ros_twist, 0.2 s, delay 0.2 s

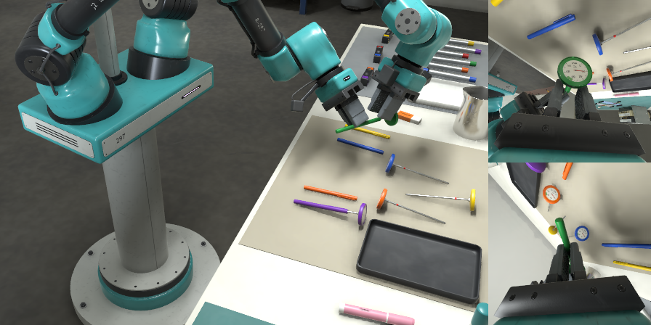R 685 33 122, 72 -12 -68, -61 35 -71, 8. L 721 77 136, -22 -41 -89, 88 -48 0, 23. Camera 1031 -945 750, -44 67 -59, 84 55 1

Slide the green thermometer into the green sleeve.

right_twist: {linear: {x: 0.006, y: -0.123, z: -0.022}, angular: {x: 0.28, y: 0.33, z: -0.13}}
right_gripper: {position: 0.000}
left_twist: {linear: {x: -0.021, y: 0.027, z: 0.037}, angular: {x: 0.24, y: 0.12, z: 0.64}}
left_gripper: {position: 0.028}
